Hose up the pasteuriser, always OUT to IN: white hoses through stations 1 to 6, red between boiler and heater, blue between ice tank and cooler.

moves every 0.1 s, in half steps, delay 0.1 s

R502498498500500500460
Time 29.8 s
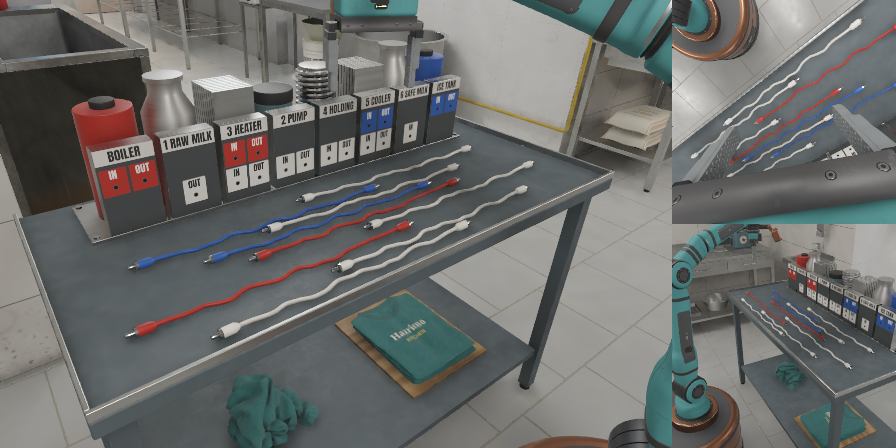C531 R514551440500600500403500477110

R502504506502504502460
R503512520508512502460
R506526544514520503460
R508542566518528503460
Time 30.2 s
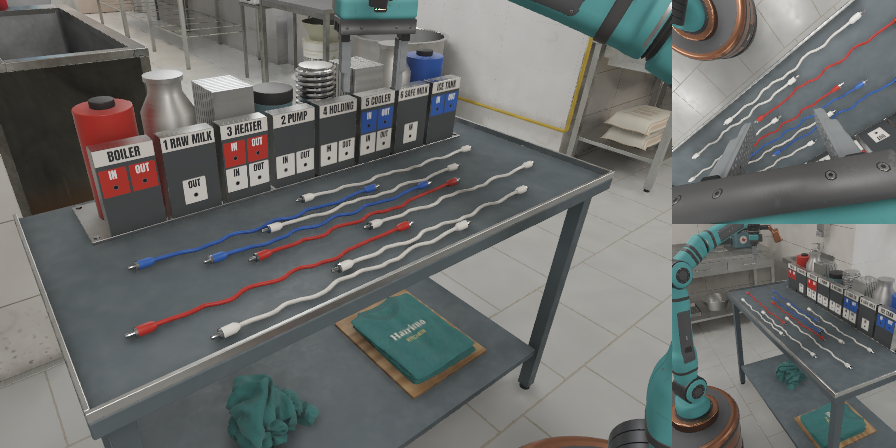C531 R514553444499600504401500483049

R509558588522532503479
R510568602524536501500
R510574608526540499500
R510576612528542498500
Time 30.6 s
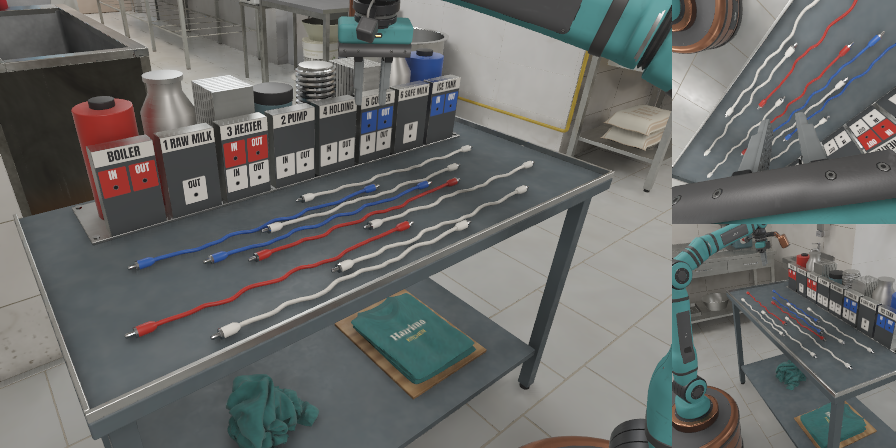C531 R515565460501599517400500504028

R510578612528542496500
R510578612530542494500
R510578612530542492500
R508580612528542490500
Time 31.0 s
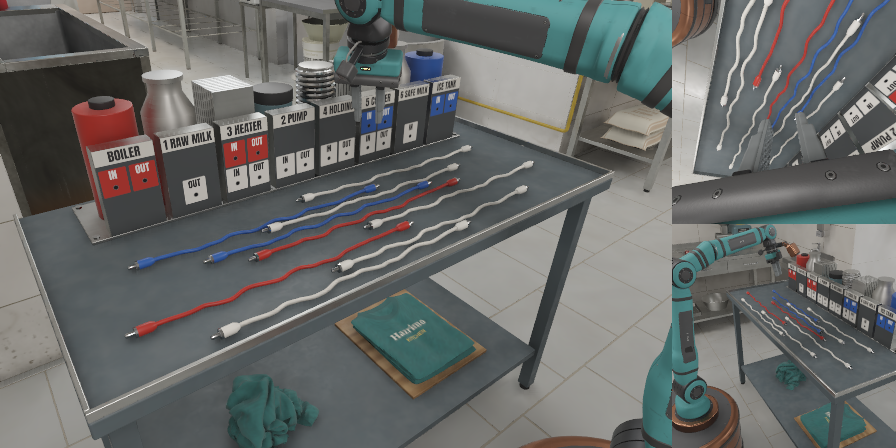C531 R517579480510594532405500530028

R508580612527542488500
R508582610527542488500
R510582608525542487500
R510582608523542485500
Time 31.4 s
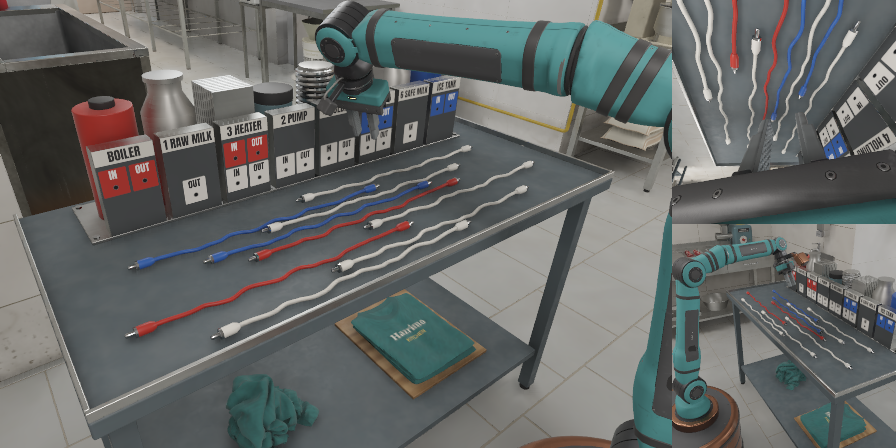C531 R518593499525588541415500553028

R510584606521540483500
R508586602521540483500
R507584596519538483500
R507582588517536483500
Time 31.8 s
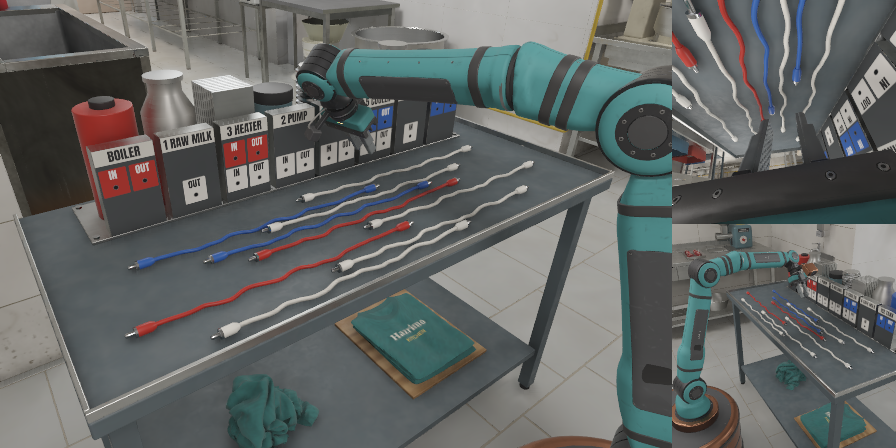C531 R519609518544579543431500572028

R506576570515530483500
R507566550511524485500
R505544526507516490500
R505522510
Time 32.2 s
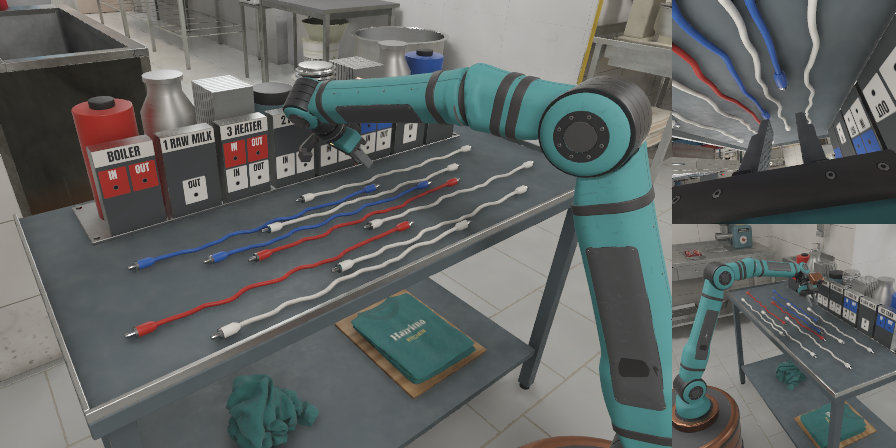C531 R519621528558571540443500582028

R502504502502504498500
hold
hold
hold
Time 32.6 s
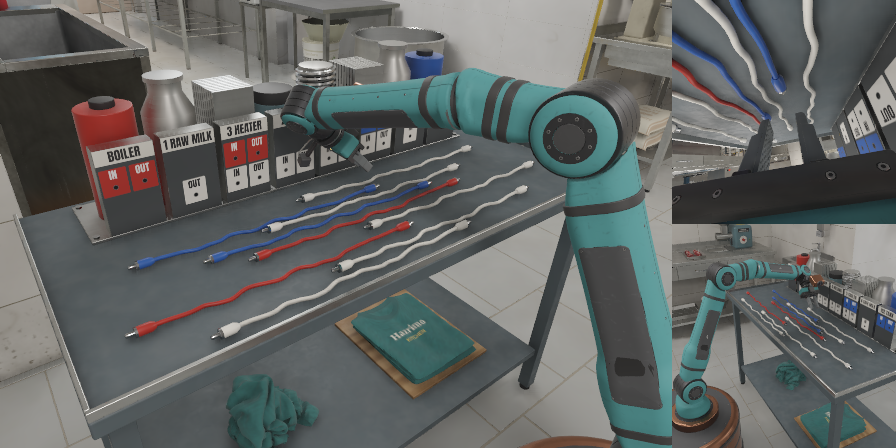C531 R519622528559570539445500583028

hold
hold
R504494496
hold
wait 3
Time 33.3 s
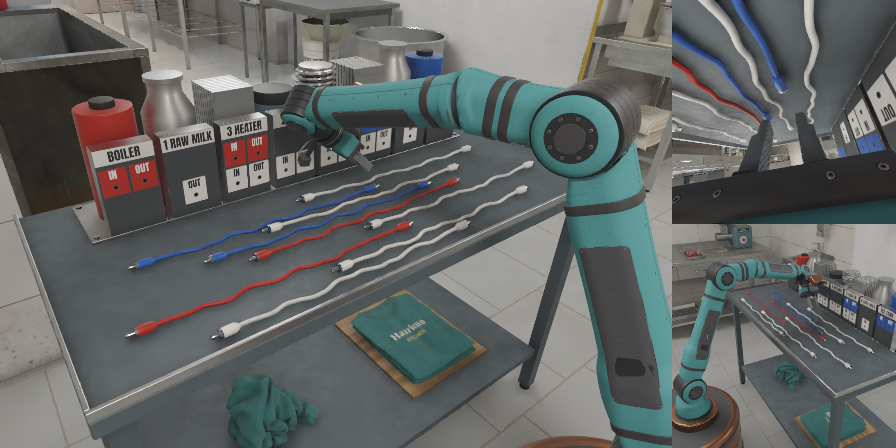C531 R520622528559570539445500583028

R510512505500498502500
R519528511500496502500
R525546515500494500500
R525558515500492500500
R521560513
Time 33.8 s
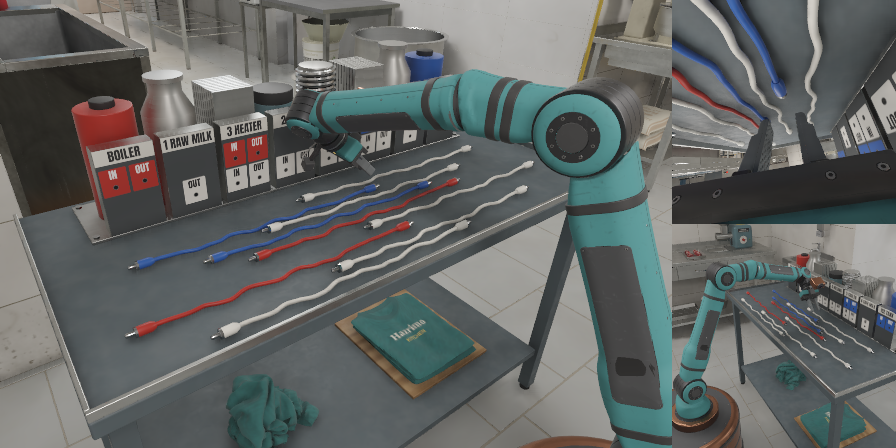C531 R522628530558571541443500582028

R517558509
R510546503
R506534500
R504518500
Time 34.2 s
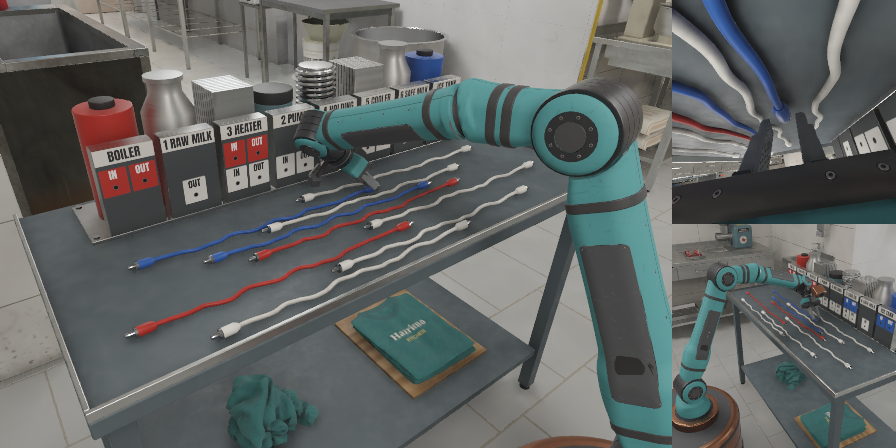C531 R525638532557571542441500581028

hold
hold
R502498498500500500472
hold
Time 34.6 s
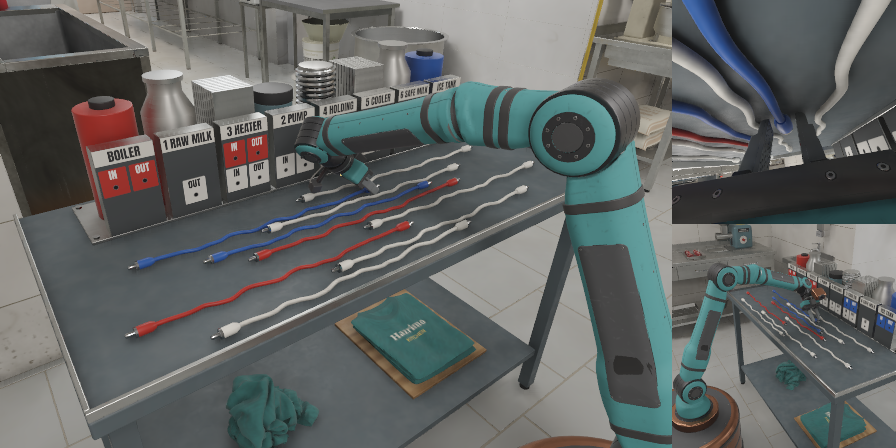C531 R525640532557571542441500581024

hold
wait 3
R512480493
R525464485
R550450469
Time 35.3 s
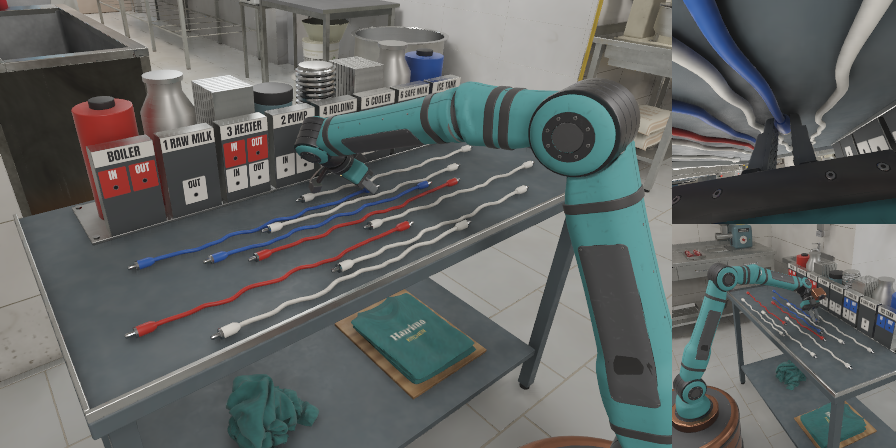C531 R525639532557571542441500581016

R572448454
R593452441
R606458432
R616468429
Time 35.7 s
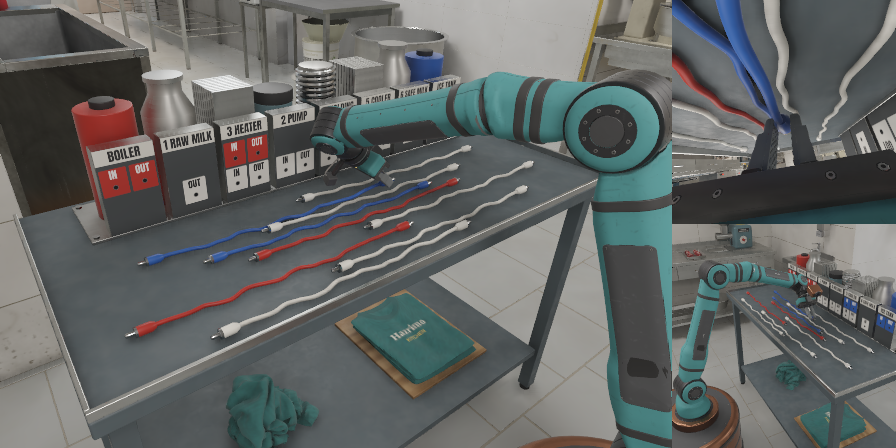C531 R538630524557571542441500581016

R620474429
R622478431
R625478435
R627478445500498500500
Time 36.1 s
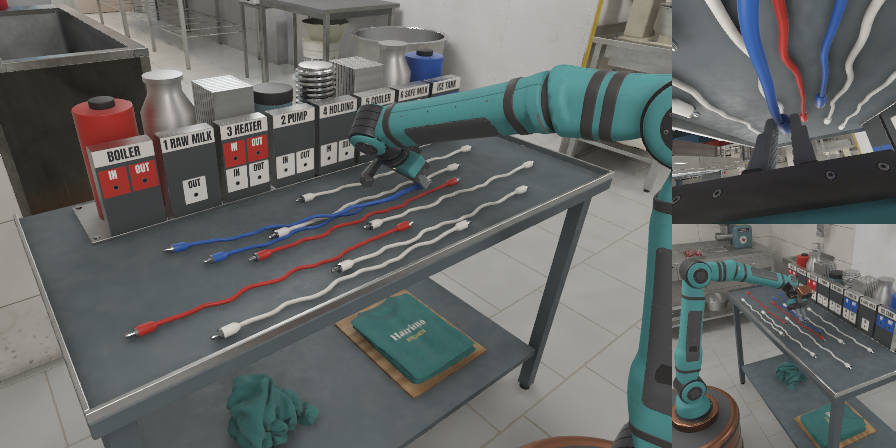C531 R559626512557571542441500581016

R630478457500494500500
R631476479500480500500
R628472505500466500500
R614466542500454500500
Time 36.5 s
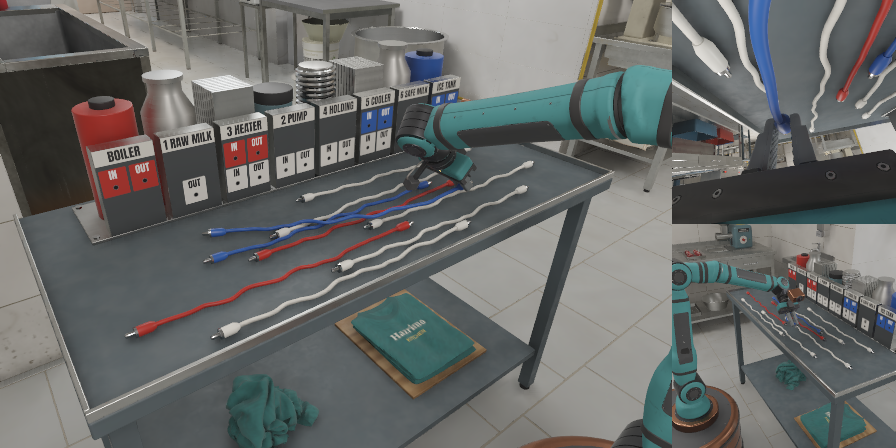C531 R581623505554571546435500576016

R596464575500446500500
R574464604502442500500
R555464621502440500500
R537466630502440500500
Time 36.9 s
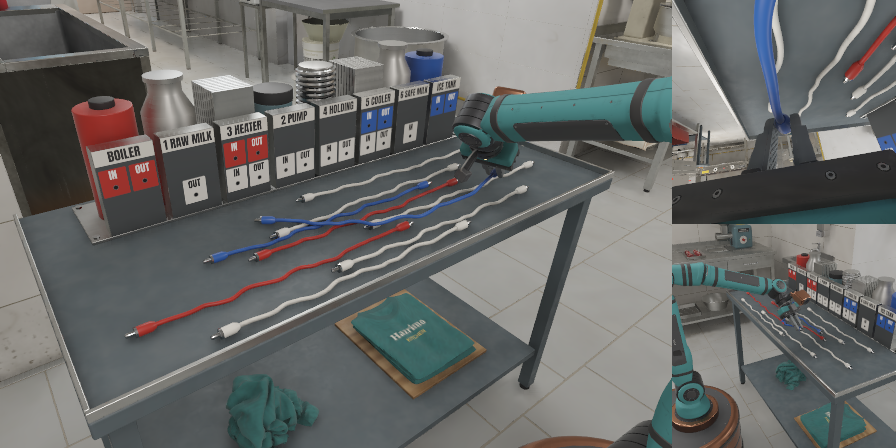C531 R597617518537572559415501552016

R525468635502438500500
R517474635502440502500
R513474633502442502500
R509478632504444502500
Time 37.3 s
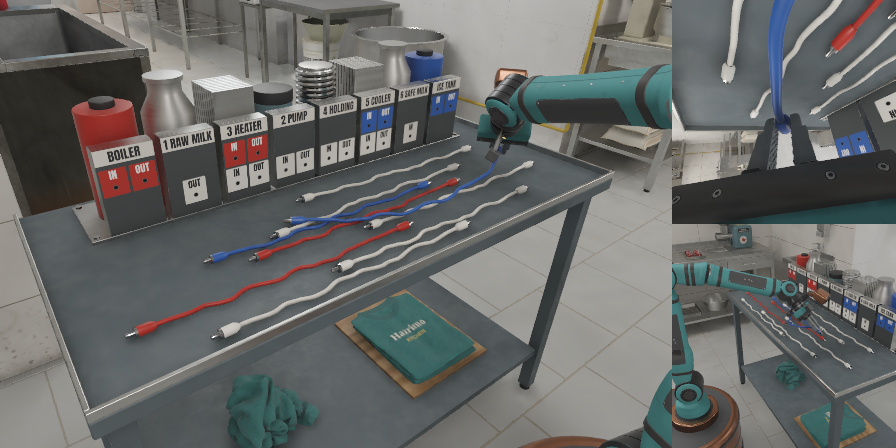C531 R602613541513572568402501519016

R505480628504446502500
R503482626504448502500
R499484628502448502500
R497488632502448500500
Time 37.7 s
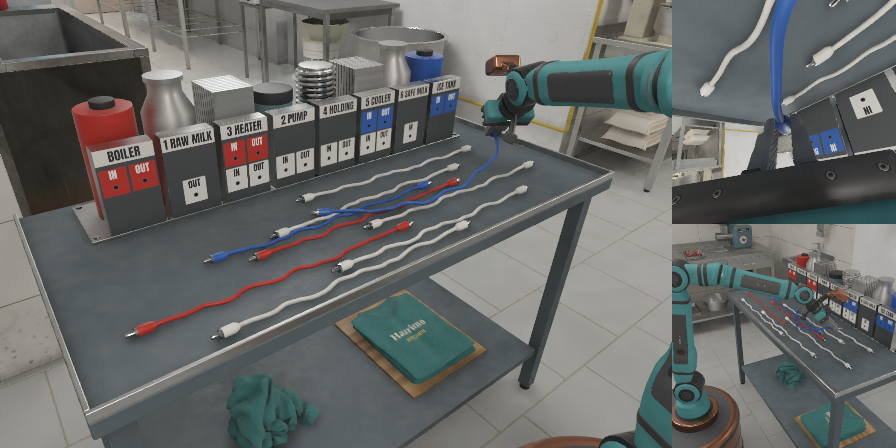C531 R603610563491572569401500487016

R496492636502448500500
R492496637502448502500
R489500635500450502500
R485506627500456502500
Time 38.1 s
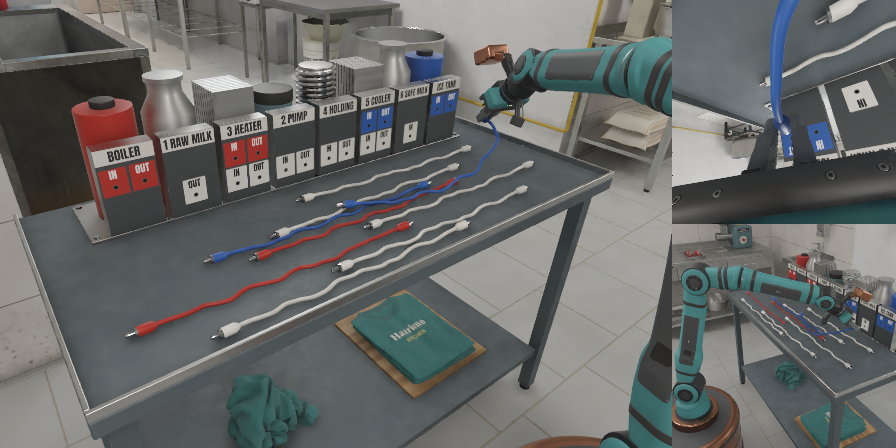C531 R602609587470572563410500457016

R482510617502468500500
R477512597502480502500
R474510574
R478506545
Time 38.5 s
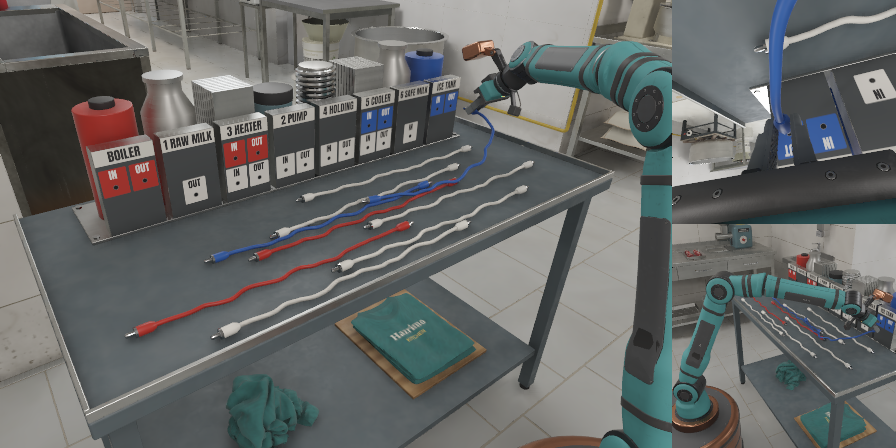C531 R599612607459571557419500441016

R485500521
hold
hold
hold
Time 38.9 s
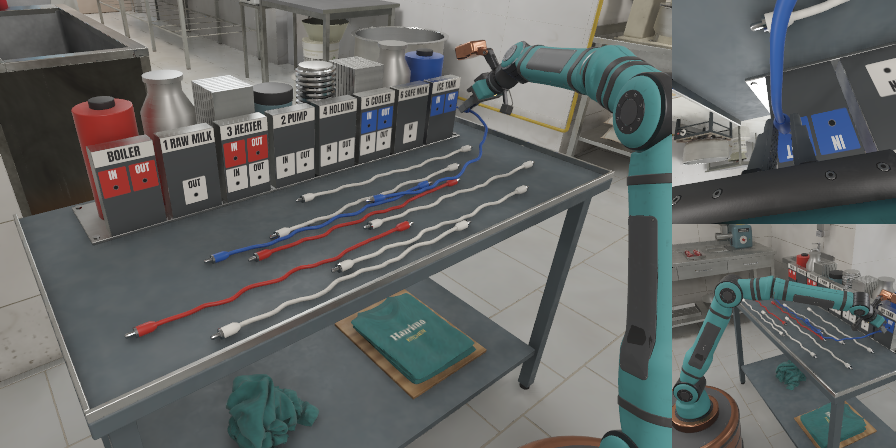C531 R597612612458571557419500441016

hold
R500498498
hold
R498498498
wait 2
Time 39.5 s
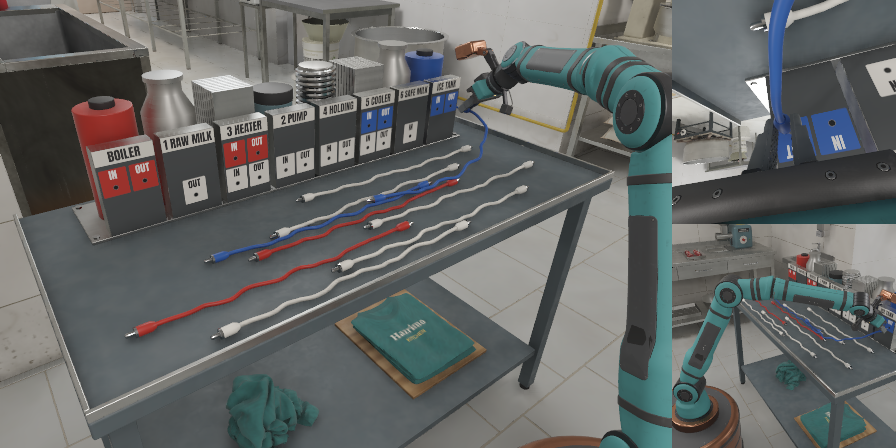C531 R597612612458571557419500441016

R488498505500500498500
R479500511
R477500513
R483500513
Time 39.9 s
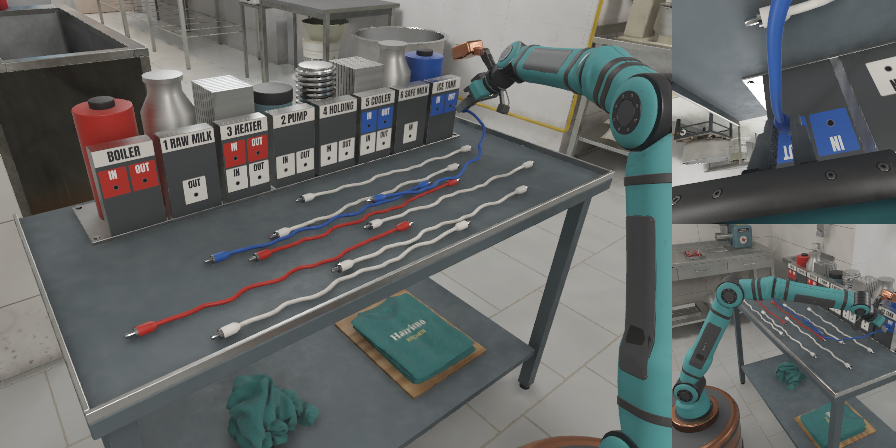C531 R594613614459572556419500441016

R491496511
R491496511
R491496513
R489496513
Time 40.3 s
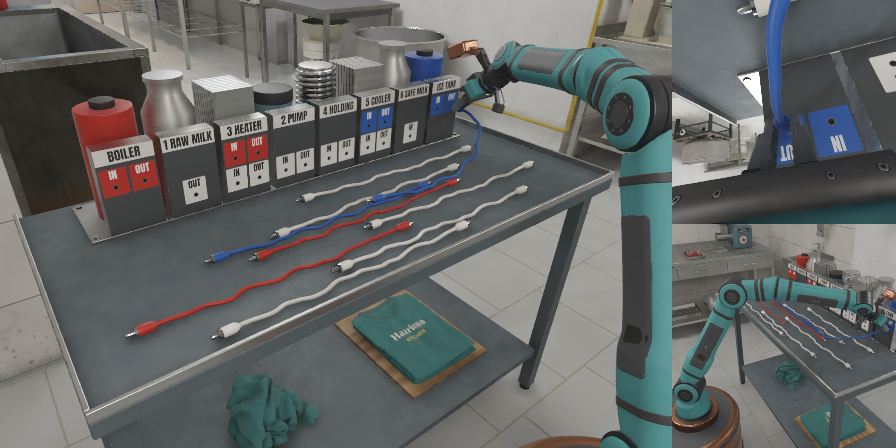C531 R592613616459571557419500441016

R487498515502500502500
R485500517504500502500
R487500515
R487500515
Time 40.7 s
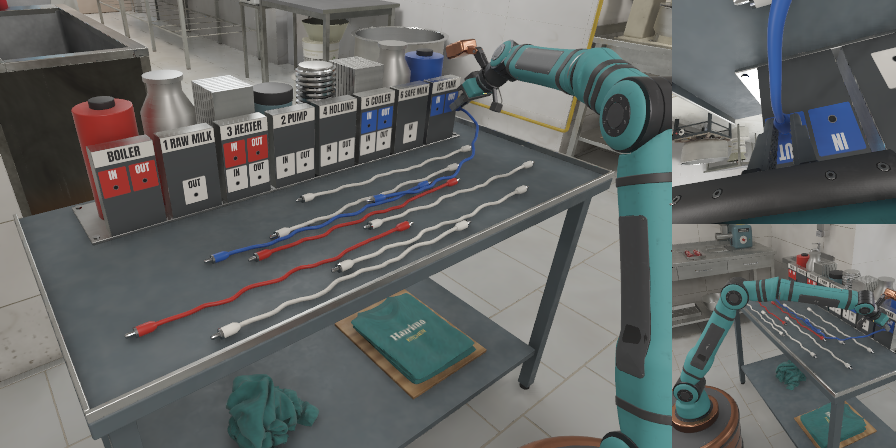C531 R592613617459571556419500441016

hold
hold
hold
hold
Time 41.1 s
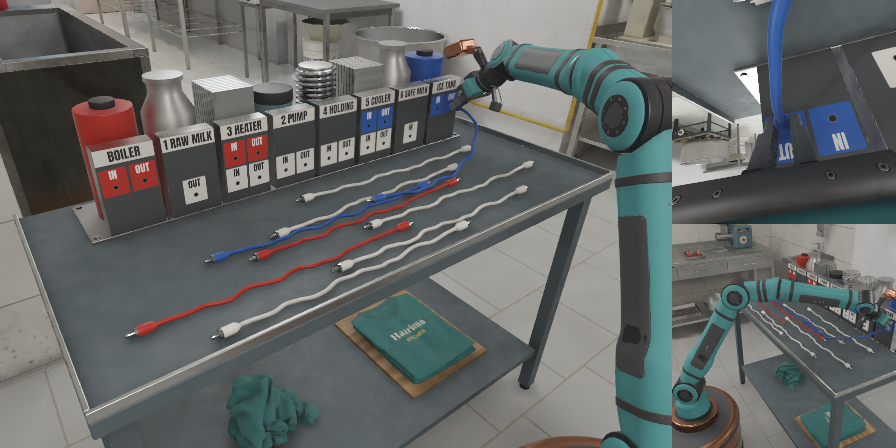C531 R591613618459571556419500441016

hold
hold
R487500515504500502500
R485500517
R485500517
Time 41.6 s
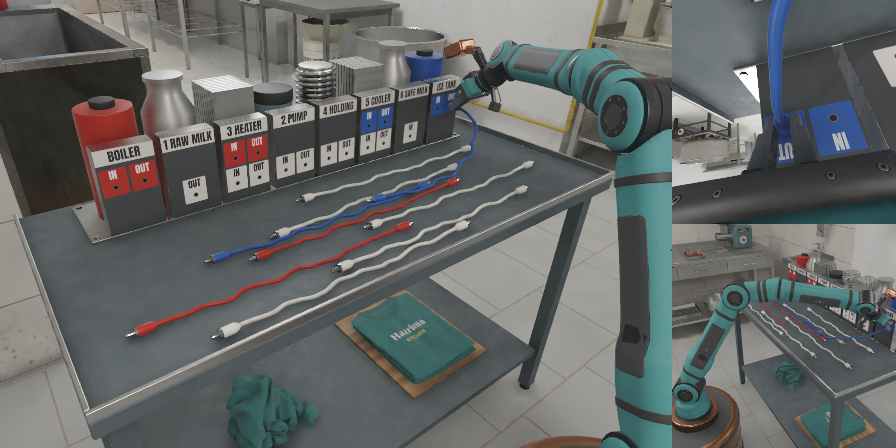C531 R591613618458571556420500440016

R485500517504502504500
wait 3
R494500504504502500500
R502498496502502498500
R502498494
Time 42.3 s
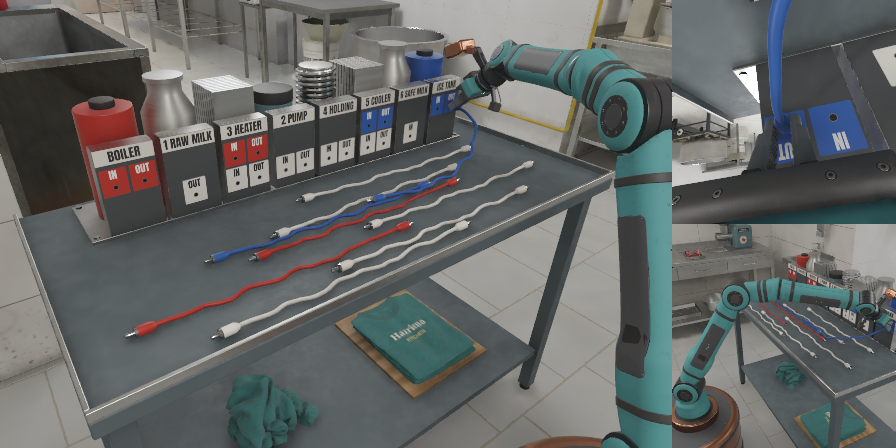C531 R591613618458571556420500440016

hold
R500498494
R500498494498500500500
hold
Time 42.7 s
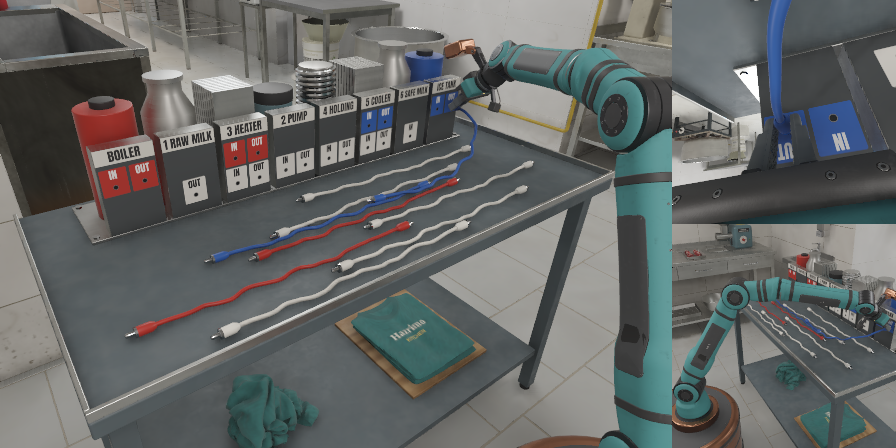C531 R591613618459571557419501441016

R500498494
hold
R500496498500500500500
hold
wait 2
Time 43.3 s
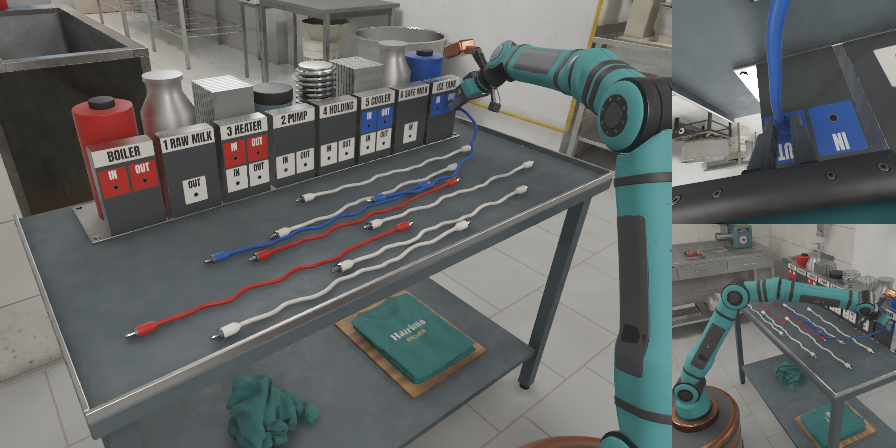C531 R591613618459571557419500441016

R500496498
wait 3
R500496498500500500512
hold
hold
R500498498
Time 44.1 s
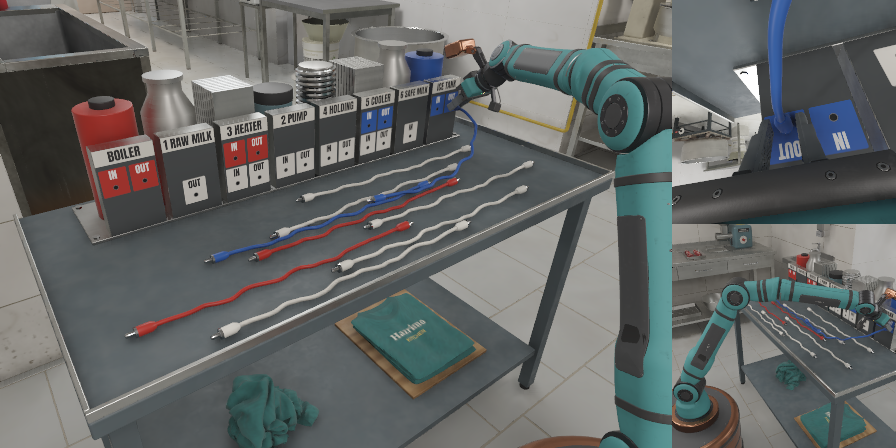C531 R591613618459571557419500441028

hold
R499490490
R499474476
R487460455500498500500
R468454436500494500500
R445460419500484500500
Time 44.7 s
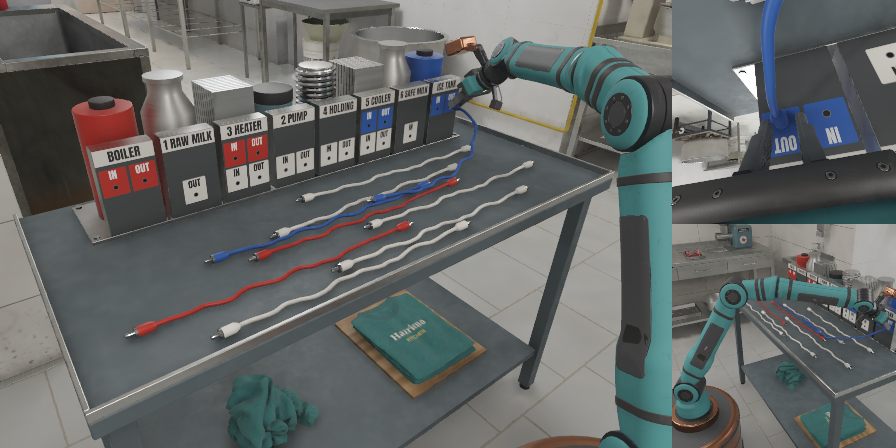C531 R590609614458571557420500441028

R427466408502474500500
R416476402502466502500
R408484401502462502500
R407490403500460504500
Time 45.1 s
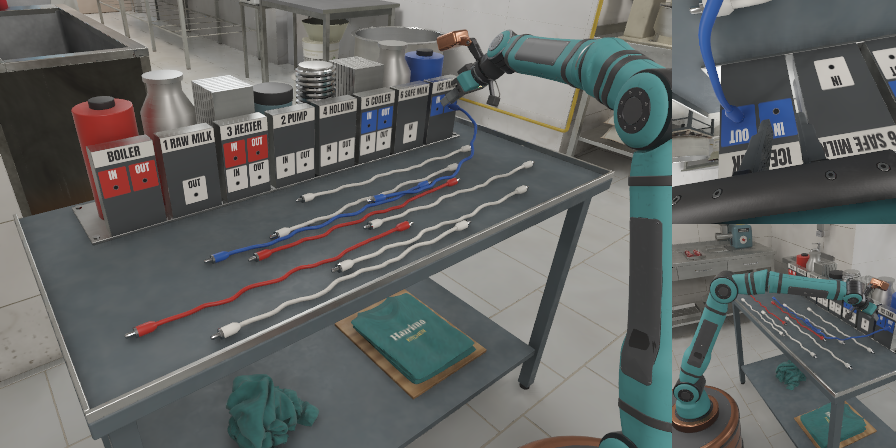C531 R577603598450570551430501429028

R405496403500458504500
R403498405500456504500
R403502405502454504500
R401504407500452504500
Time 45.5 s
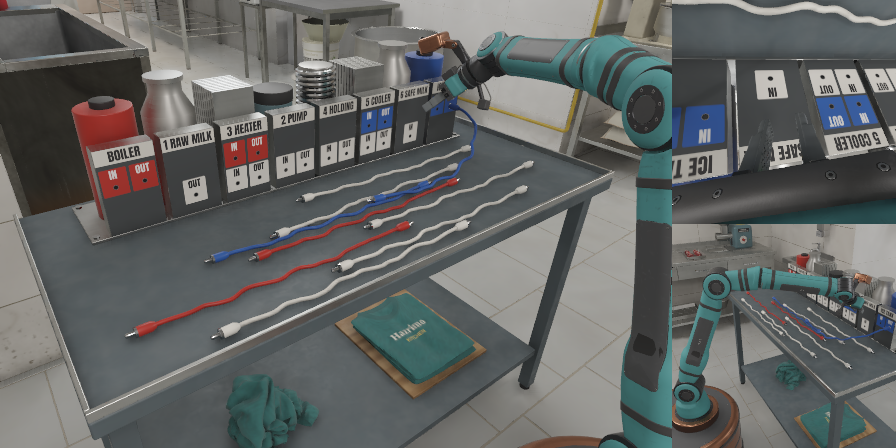C531 R561603582438569537449501414028

R401508407500452504500
R399510409500452504500
R401512409500452504500
R399516409500450504500
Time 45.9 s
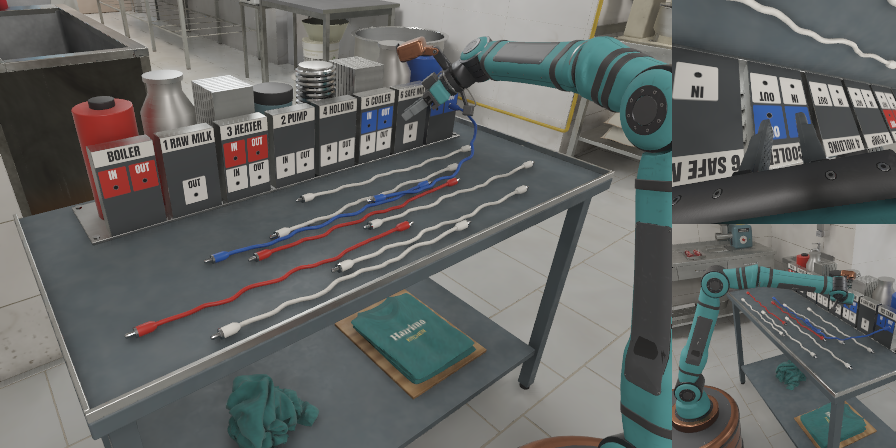C531 R543605566429567519475501403028

R399518411498450504500
R399520413498450506500
R399520413498452506500
R399524415498452506500
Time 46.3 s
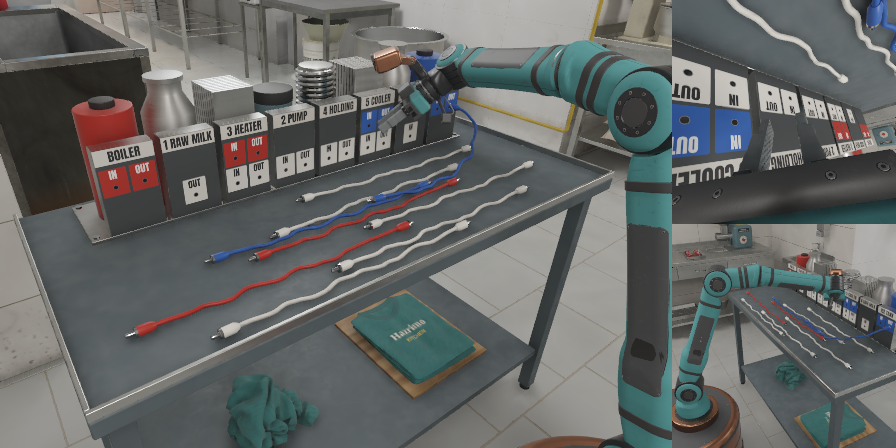C531 R526608551425566497505501400028

R399524413498452504500
R399530415498452504500
R399532417498452504500
R404536421496454504500
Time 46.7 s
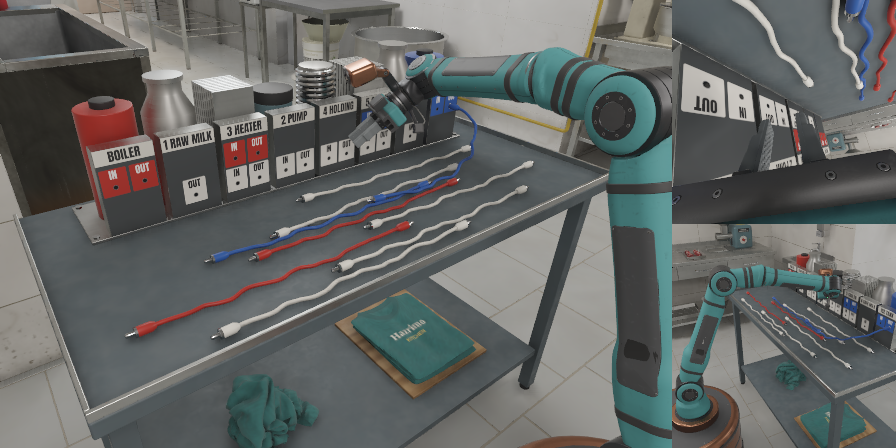C531 R508613536427564476532501405028

R410538429496458502500
R425536440496462502500
R441534453498468502500
R464524472498476504500
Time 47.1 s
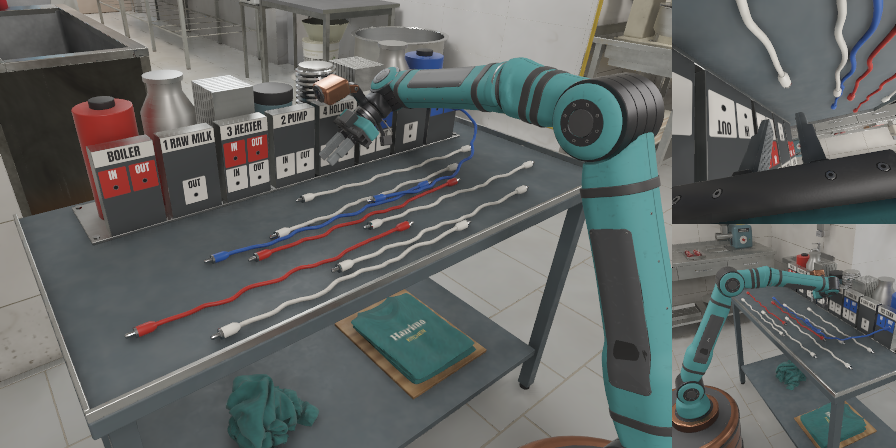C531 R493620524435562457555500416028

R483514485
hold
hold
hold
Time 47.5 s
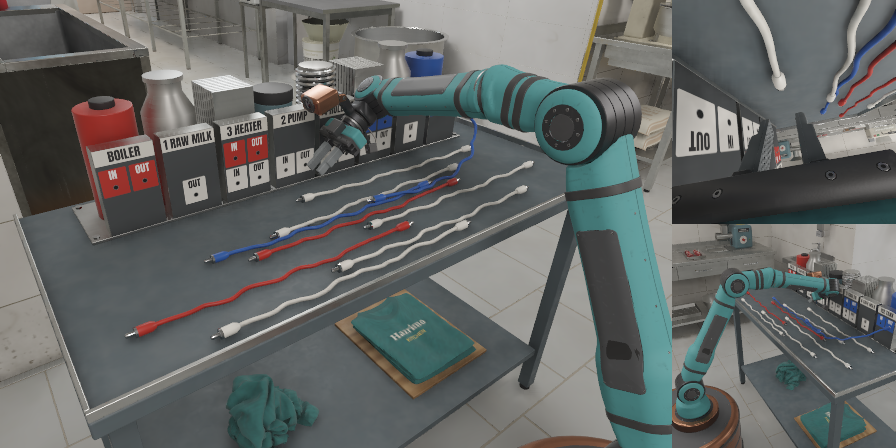C531 R489623521437561452561500421028

hold
hold
R504496500
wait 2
R504496500
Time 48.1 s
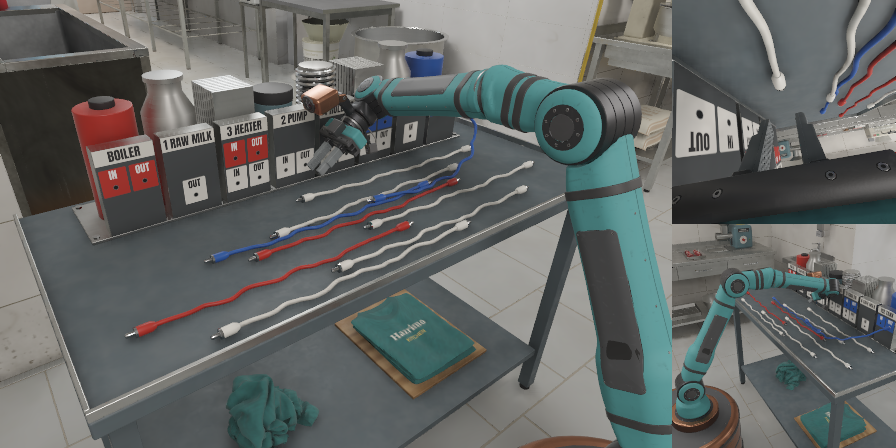C531 R489623522437561452561500421028

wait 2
R502496498
R500500496
R489518489500502500500
R479540481500504500500
